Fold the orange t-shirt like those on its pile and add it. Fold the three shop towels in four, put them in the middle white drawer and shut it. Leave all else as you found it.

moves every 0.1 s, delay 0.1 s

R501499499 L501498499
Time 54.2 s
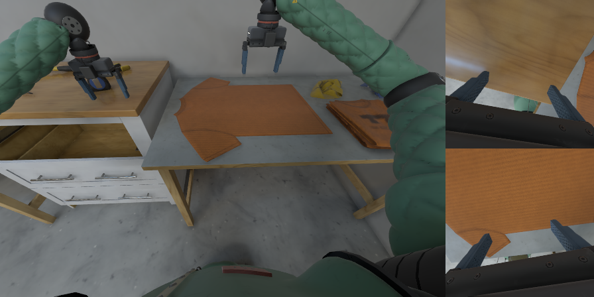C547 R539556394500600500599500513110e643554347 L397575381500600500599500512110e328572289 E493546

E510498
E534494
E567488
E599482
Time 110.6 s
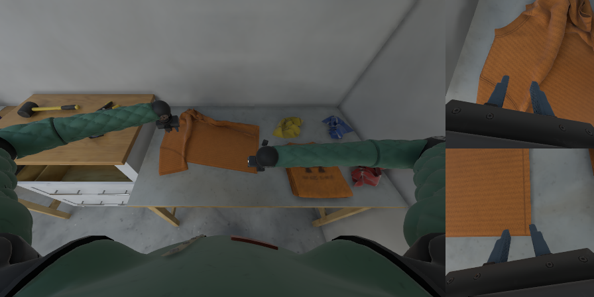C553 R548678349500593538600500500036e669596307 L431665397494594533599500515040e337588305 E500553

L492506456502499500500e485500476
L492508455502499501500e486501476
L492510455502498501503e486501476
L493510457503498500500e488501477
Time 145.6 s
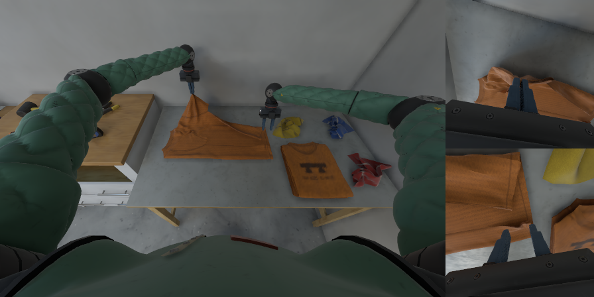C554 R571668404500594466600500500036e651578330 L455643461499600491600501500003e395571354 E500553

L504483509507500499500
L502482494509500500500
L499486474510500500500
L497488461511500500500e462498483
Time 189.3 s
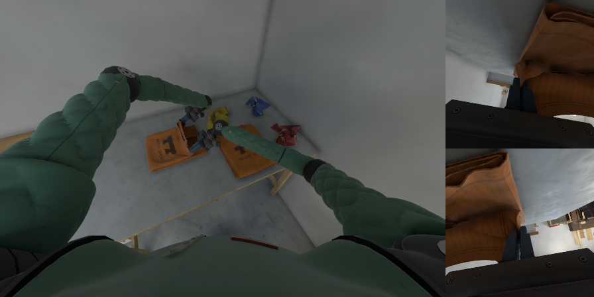C554 R458676370421550465541500409004e607647319 L433676426421550464541500409003e419572361 E500553

R512507503 L512507505500500501500
R513507503 L512506505
R513507503500499500500 L512506504500501501500
R512507503 L512506504
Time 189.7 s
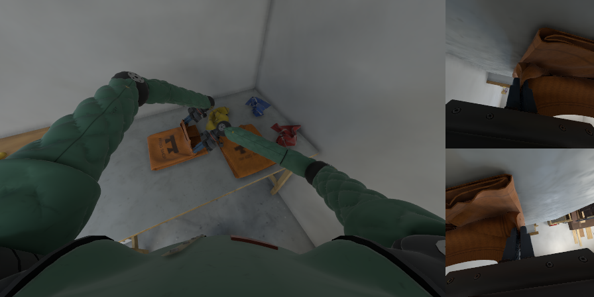C554 R463679372420549465540500408004e610648317 L438679428421549464542500409003e425577361 E500553

R512506504 L512505504
R513506504499500501500 L512505505500500501500
R512506503 L512506504
R511506503 L511505503499501501500
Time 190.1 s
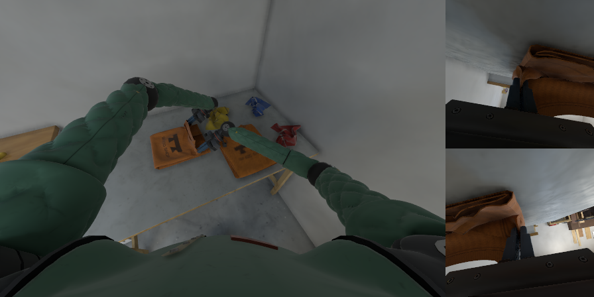C554 R468682374420548464541500409004e612648315 L443682431420548464541500409003e433582361 E500553

R507503502500499500500 L506501502
L501500500
L499499499501500500500
hold
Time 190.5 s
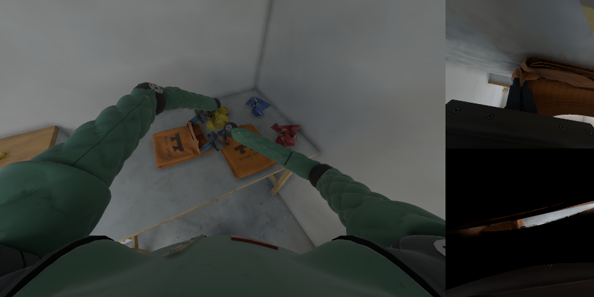C554 R471684375419547464541500409004e613648314 L446684432419547464541500409003e437585360 E500553

hold
hold
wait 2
R501500499500500499514 L500500499500500499515
R502501500501500498505 L502501500501500498507
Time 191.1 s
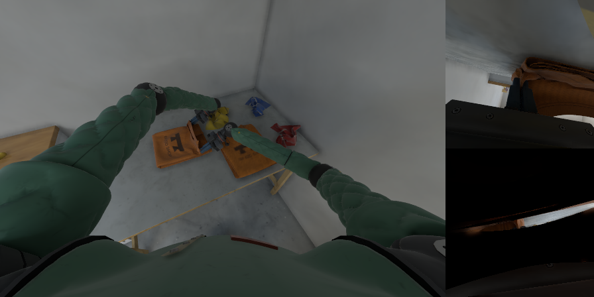C554 R471684375419547464541500409004e613648314 L446684432419547464541500409003e437585360 E500553

R504501501501500497500 L503501501
R506500502501500497500 L505500501501501498500
R508500503501500496500 L508500502502500496500e517510497
R510499504502499495500 L510499503503500495500e518508498
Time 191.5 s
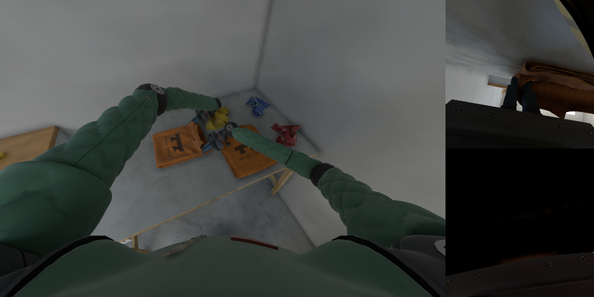C554 R474685376421550465541500409009e614647314 L448685433421549464541500409010e438586360 E500553

R512499505503499495500 L512499504503500494500
R514500505503500494505 L514499505502500494504
R516499506503500493500 L515498505502500494500
R517497507503500493506 L516498505503500493506
